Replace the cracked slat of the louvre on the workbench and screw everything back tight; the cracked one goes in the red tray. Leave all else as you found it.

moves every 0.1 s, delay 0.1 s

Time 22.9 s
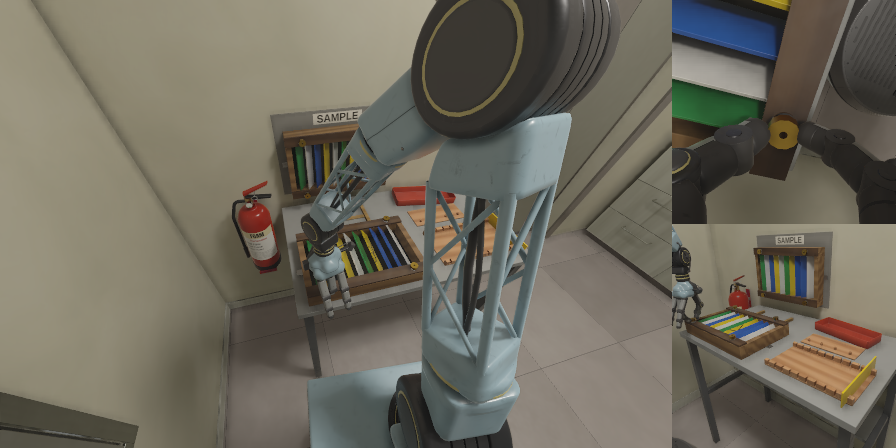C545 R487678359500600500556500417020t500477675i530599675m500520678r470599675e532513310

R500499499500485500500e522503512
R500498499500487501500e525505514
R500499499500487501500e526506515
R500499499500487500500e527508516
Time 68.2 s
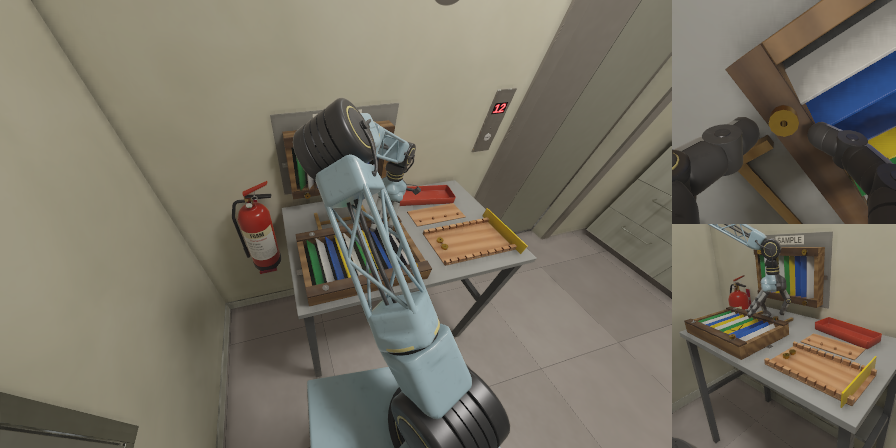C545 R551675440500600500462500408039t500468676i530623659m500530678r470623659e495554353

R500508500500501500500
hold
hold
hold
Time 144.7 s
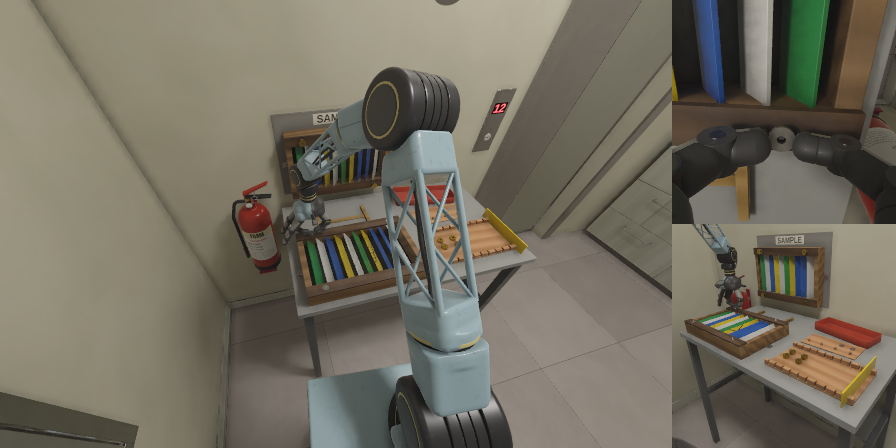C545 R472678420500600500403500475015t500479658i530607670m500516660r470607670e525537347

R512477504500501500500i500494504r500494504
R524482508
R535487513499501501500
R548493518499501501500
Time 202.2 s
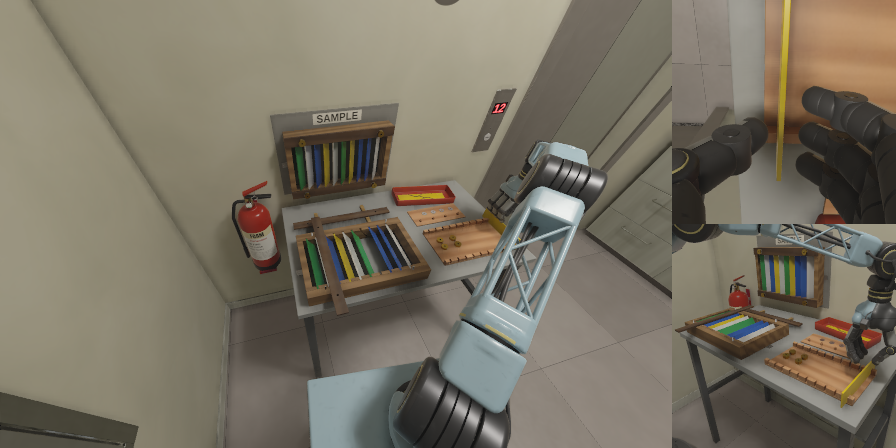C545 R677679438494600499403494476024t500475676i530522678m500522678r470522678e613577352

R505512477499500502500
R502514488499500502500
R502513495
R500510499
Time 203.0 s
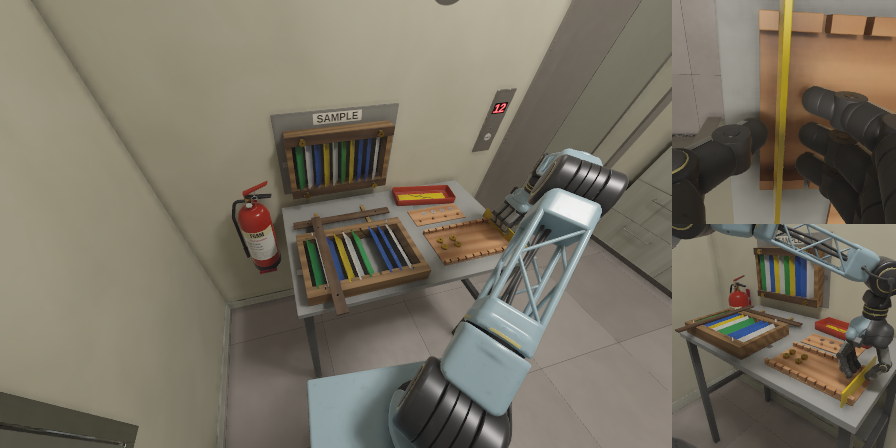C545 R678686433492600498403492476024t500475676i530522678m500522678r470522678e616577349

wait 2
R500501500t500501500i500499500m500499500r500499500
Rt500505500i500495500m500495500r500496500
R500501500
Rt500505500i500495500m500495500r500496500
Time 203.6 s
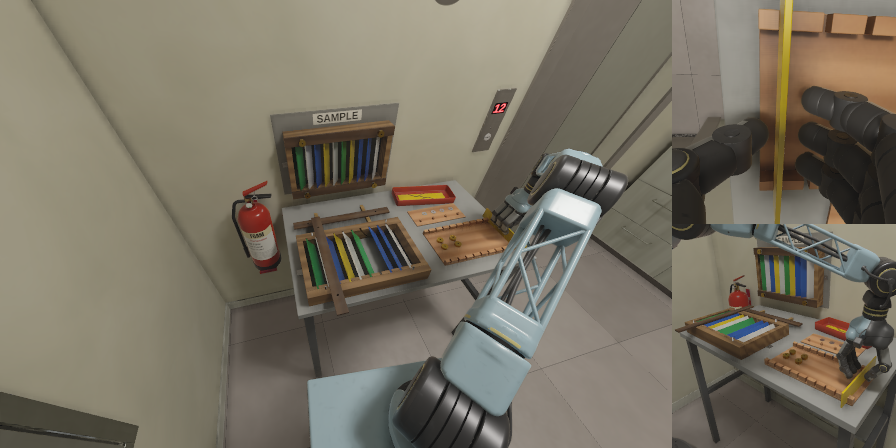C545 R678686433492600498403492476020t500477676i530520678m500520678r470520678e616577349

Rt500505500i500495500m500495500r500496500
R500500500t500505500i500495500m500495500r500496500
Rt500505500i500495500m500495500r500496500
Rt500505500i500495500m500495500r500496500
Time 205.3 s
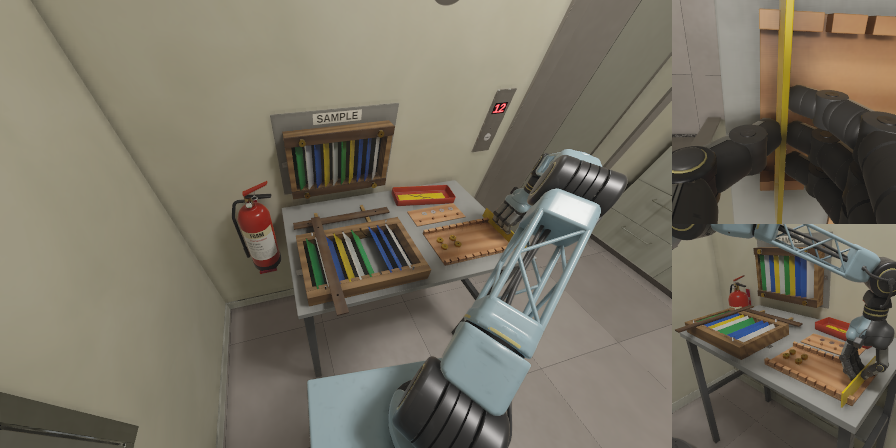C545 R678685433492600498403492476000t500487676i530509678m500510678r470510678e616577349

R500486500
R500481500
R500476500
R500471500
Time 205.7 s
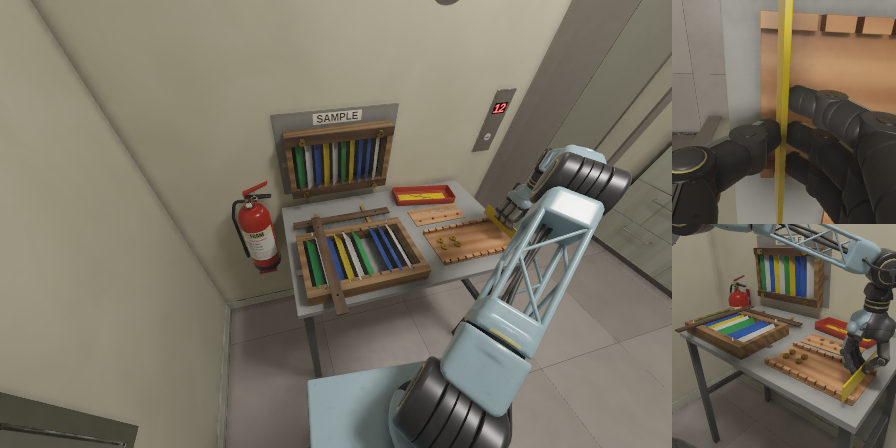C545 R679678433492600498403492476000t500487676i530509678m500510678r470510678e615574348

R497469499
R493469499500500499500
R483474496501500498500
R471481494501500497500
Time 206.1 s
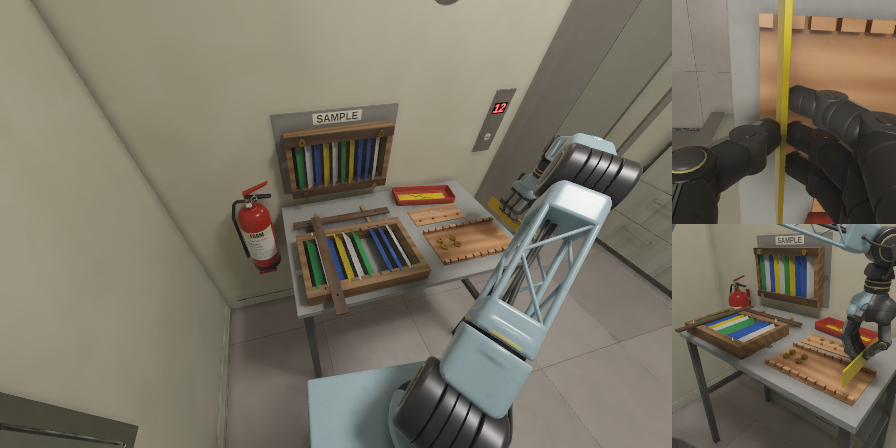C545 R676667433494600499403494476000t500487676i530509678m500510678r470510678e612566345

R458489490501500496500
R447494488501500495500
R440498486501500494500
R439498486501500493500
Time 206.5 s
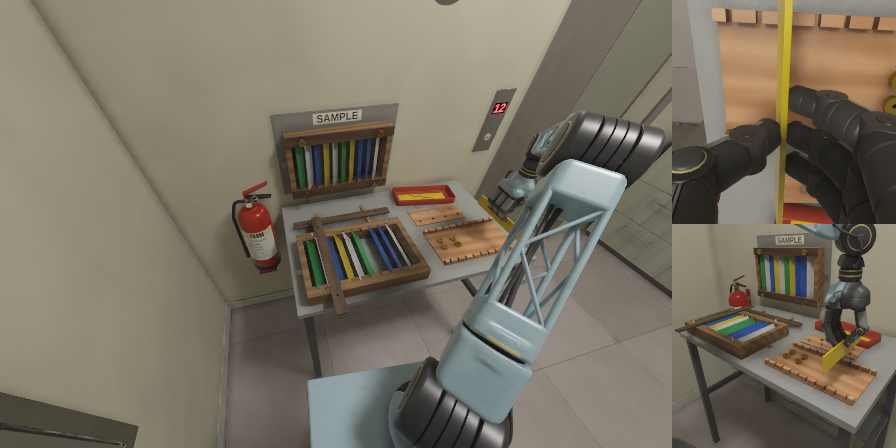C545 R653664428502600501403502476000t500487676i530509678m500510678r470510678e598548340

R439499486501500494500e453462488
R438499486501500494500
R438499486501500494500
R438499487501500494500
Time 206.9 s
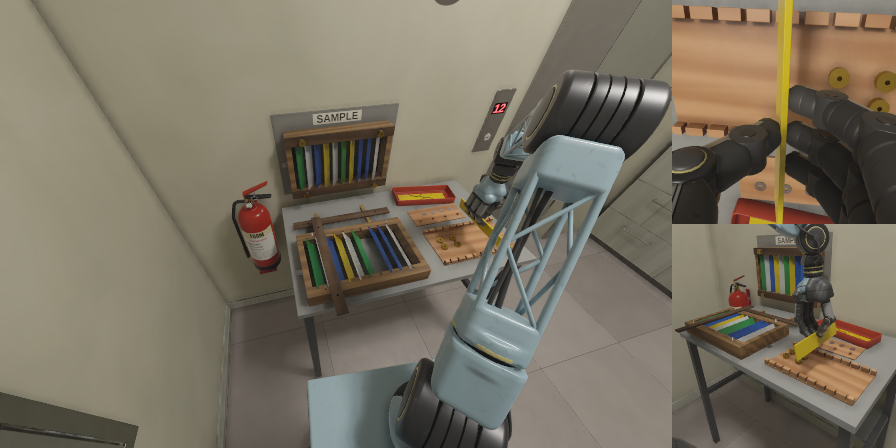C545 R632664423510599503403510477000t500487676i530509678m500510678r470510678e580533334

R440500486501500494500
R439500486501500494500
R439499486501500494500
R439499487501500494500
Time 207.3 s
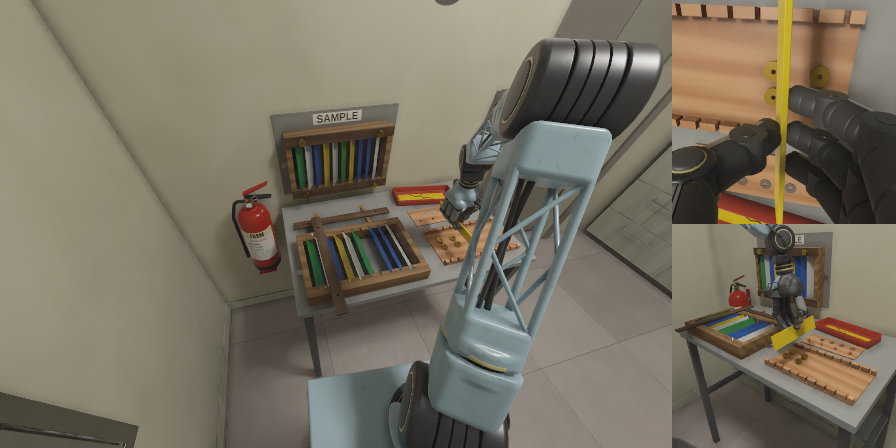C545 R608664418519598505405519477000t500487676i530509678m500510678r470510678e563525329

R439500487501500494500
R439500486501500494500
R438500486501500494500t500519491m500487494
R439500486501500493500
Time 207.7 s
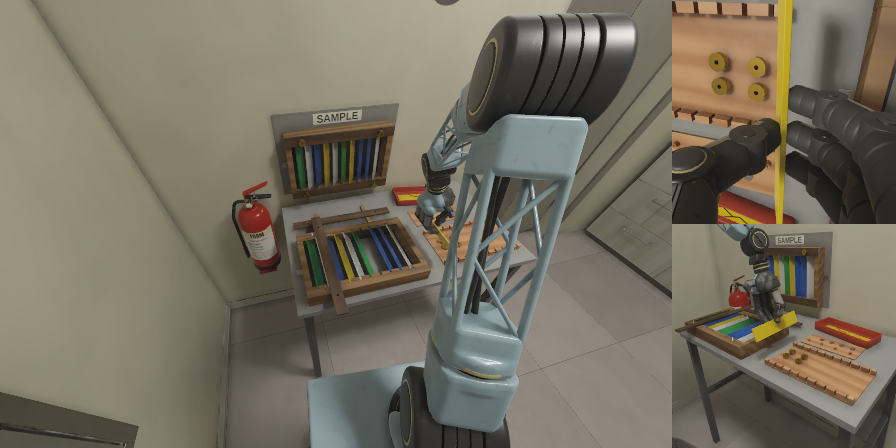C545 R584664413527596507407528477000t500487676i530509678m500510678r470510678e547520324

R438500486501500493500
R439500486501500494500
R439500486501500494500
R440500487501500494500
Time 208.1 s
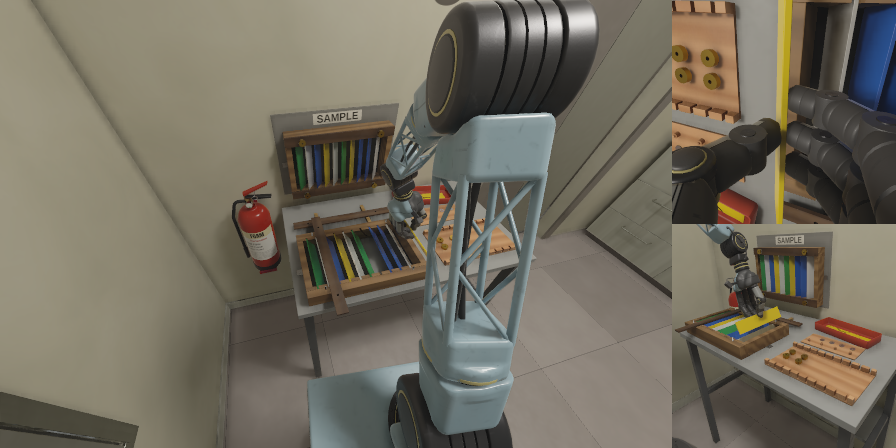C545 R560664408536593509410537478000t500487676i530509678m500509678r470510678e533518320

R439500487501500494500
R439500486501500494500
R440501486501500494500
R442502487501500494500
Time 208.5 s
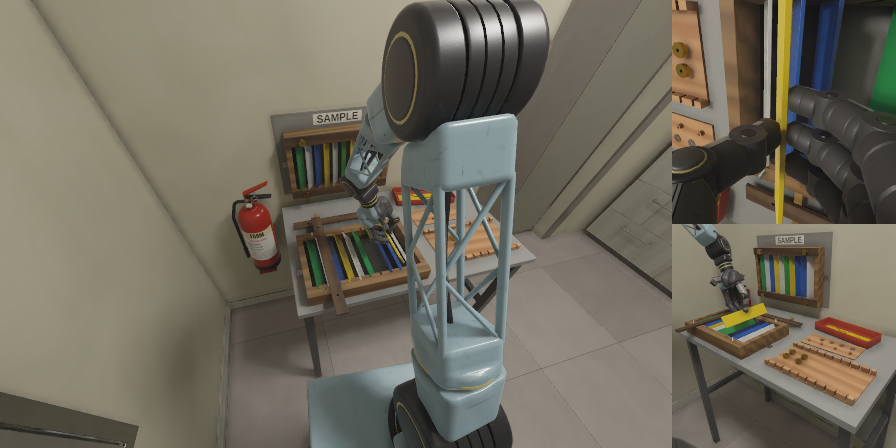C545 R535664402544589511414545479000t500487676i530509678m500509678r470510678e521518317

R450505489501500495500e469507500
R462509491501500496500
R477513494500500497500
R489515498
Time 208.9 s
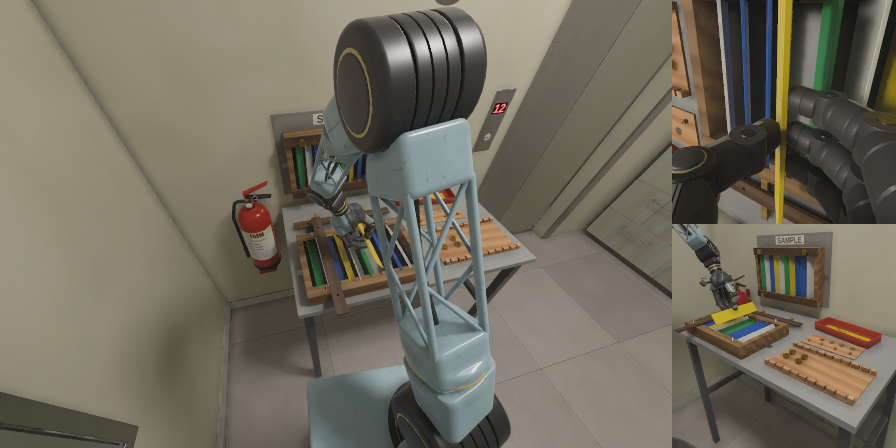C545 R520667399550586512417551480000t500487676i530509678m500509678r470510678e510521318

R497515500500500500500
R499511500
R500506499
hold
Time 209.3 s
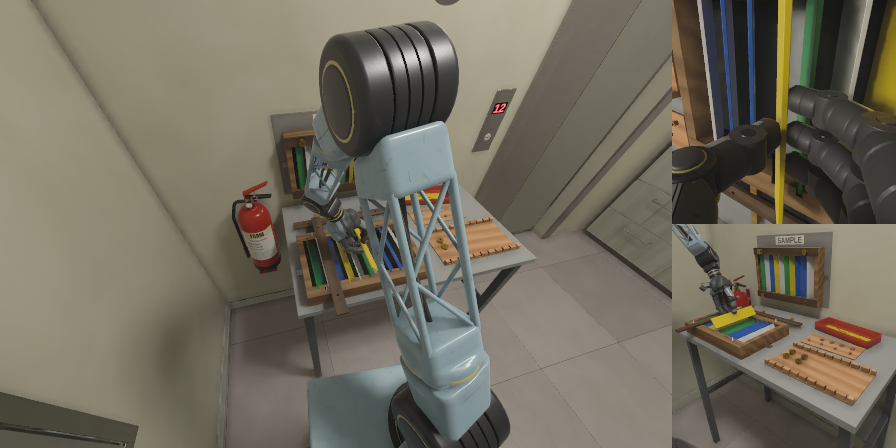C545 R518672399550586512417551480000t500487676i530509678m500509678r470510678e508523321

hold
hold
R503502500499501501500i500487494m500486493r500491496
R506505501499502501500
R508508502499502501500
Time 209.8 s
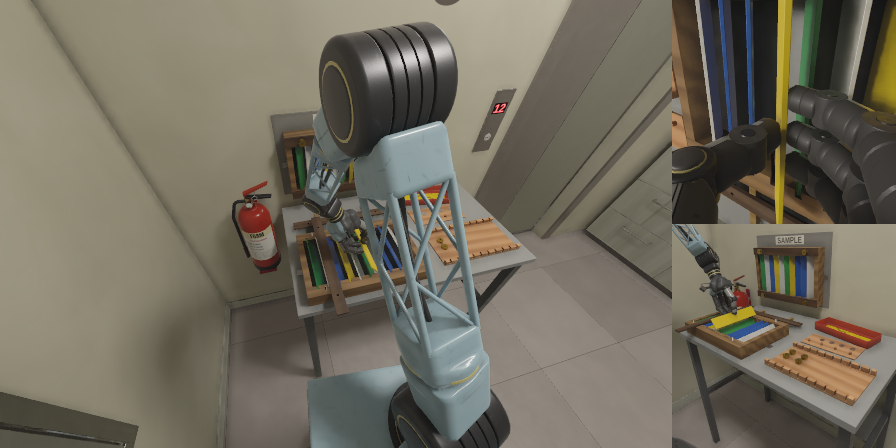C545 R519672399549586511416551480000t500487676i530509678m500509678r470510678e508523322

R507508502499501501500
R505506501
R504505501
R502503501
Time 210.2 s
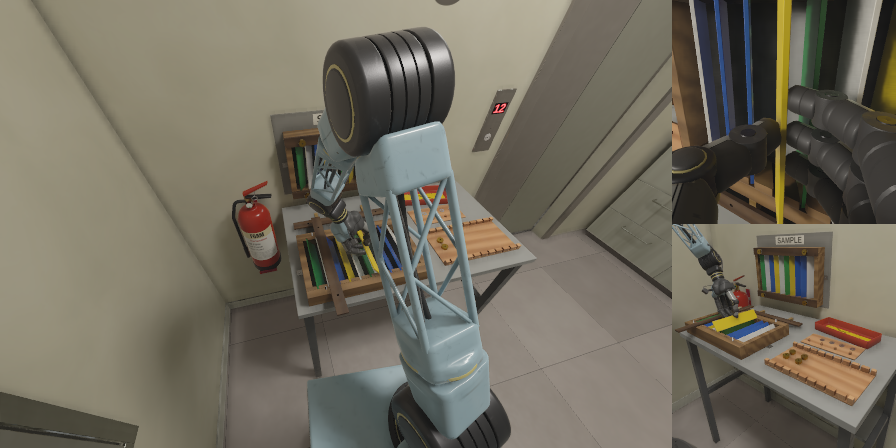C545 R522675399549587510415549481000t500487676i530509678m500509678r470510678e508524324

R501502502
R500500503
R500500503
R500501502
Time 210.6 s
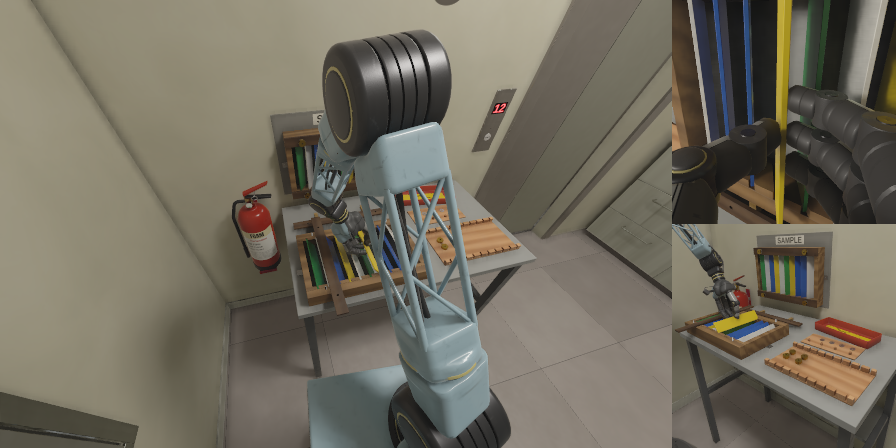C545 R522676401549587510415550481000t500487676i530509678m500509678r470510678e508525325

R502502500501499500500
R502502500
R502502500502499500500
hold
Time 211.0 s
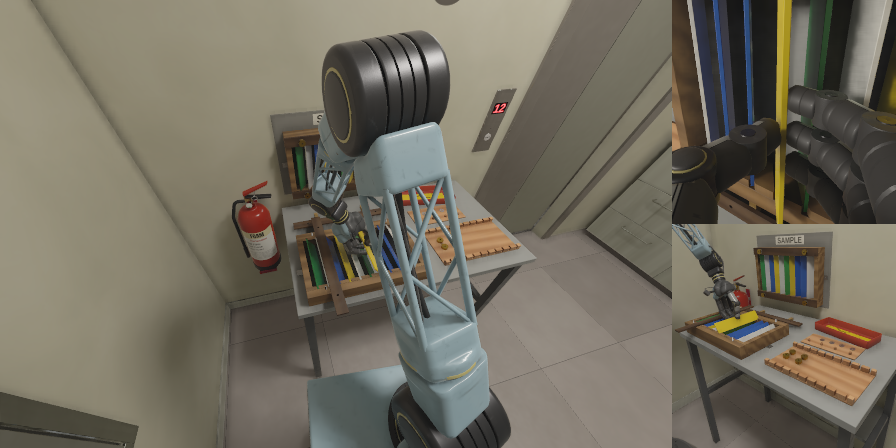C545 R523677401549587511416550480000t500487676i530509678m500509678r470510678e508525325

hold
hold
R501501500
R502502499
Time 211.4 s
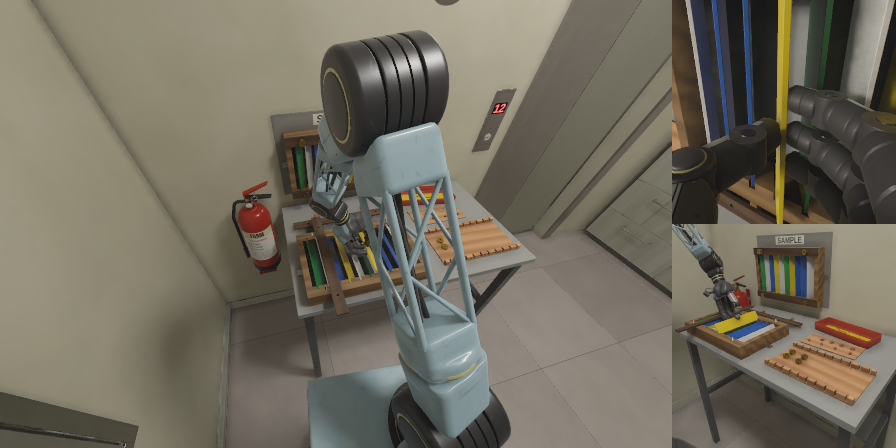C545 R523677401549587512416550481000t500487676i530509678m500509678r470510678e508525325

R504504500500500501500
R505505500500500502500
R506507500499500503500
R506507500499499504500
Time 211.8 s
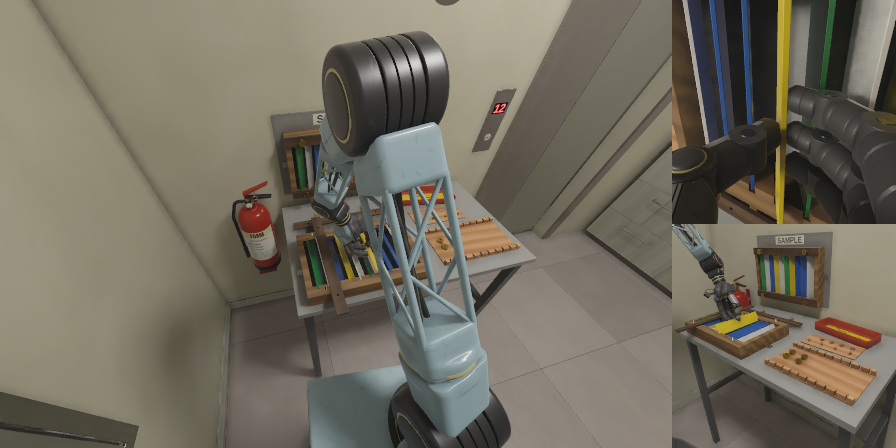C545 R524679400547588512414548481000t500487676i530509678m500509678r470510678e509525326

R506506501498500506500
R505504502498500509500
R505503502497500511500
R505503501497500513500
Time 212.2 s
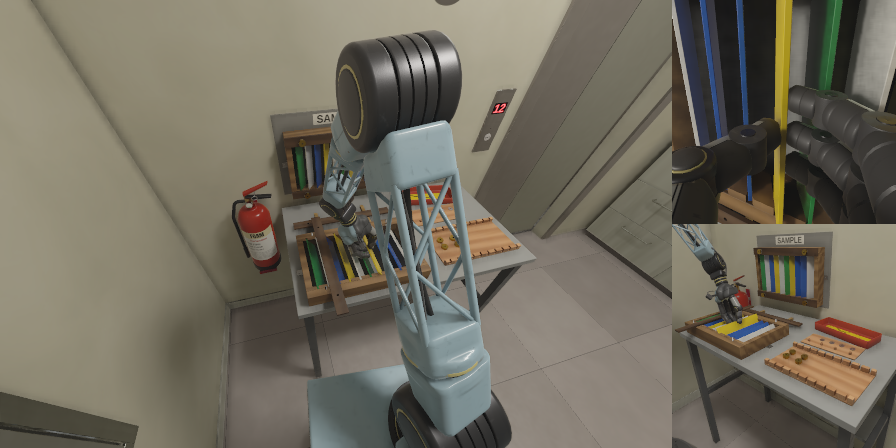C545 R526681401539592510411540480000t500487676i530509678m500509678r470510678e516524327

R504503501497500513500
R505503501497500513500
R504504501497500513500
R505504501497500513500t500518492m500485493
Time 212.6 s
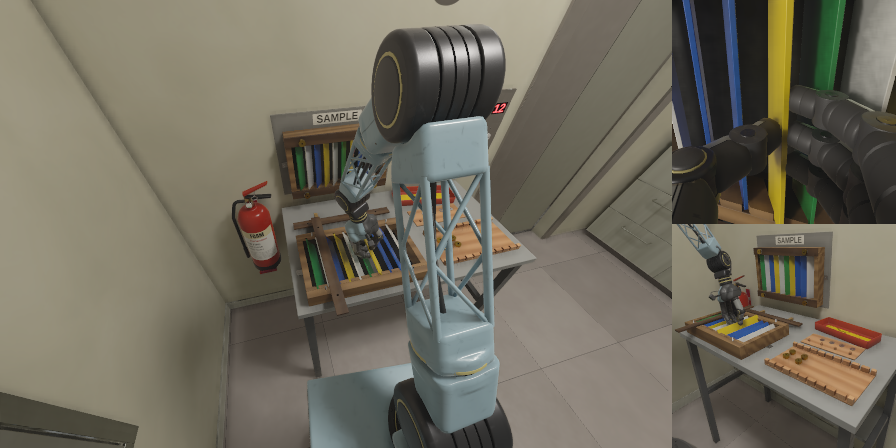C545 R528683401523597506405524478000t500488675i530509678m500510678r470511678e528523329

R505504502497499513500
R504504501497499513500
R504504501497500511500
R503503501498500508500
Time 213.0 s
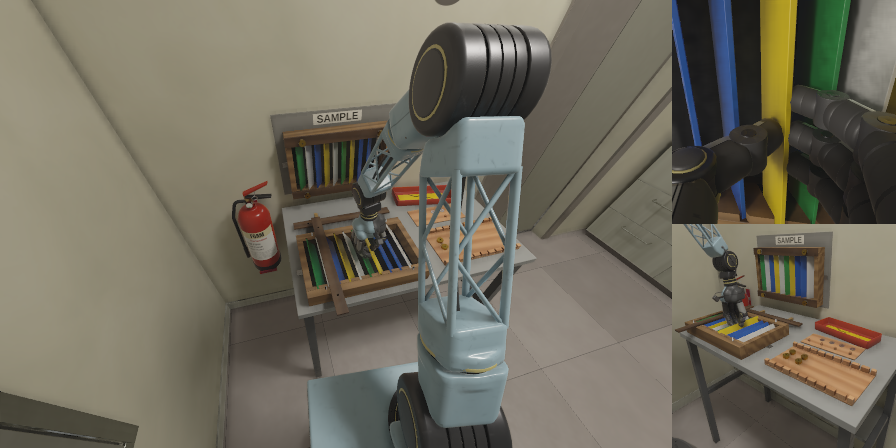C545 R529684402507600503403507477000t500488675i530510679m500511679r470512679e540523331

R501502500499500505500t500516493i500484493m500483492r500487495
hold
hold
R501502500499500501500t500512496i500488495m500486494r500490496
